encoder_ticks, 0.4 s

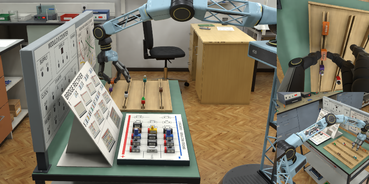R joints 11 77 -40 47 40 75 153, 843 -384 56, -13 5 -99, -96 25 14, 10, tips 0 -15 173, 30 94 176, 0 18 177, -30 95 176. Torso joints 620. Camera 1096 1321 630, -22 -91 -35, -97 23 -1
2178,2922,1589,2585,2505,2898,3792,10,0,-15,173,30,94,176,0,18,177,-30,95,176,620

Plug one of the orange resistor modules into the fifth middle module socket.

2177,2931,1593,2592,2508,2878,3789,0,0,16,155,30,95,176,0,-33,143,-30,95,176,620
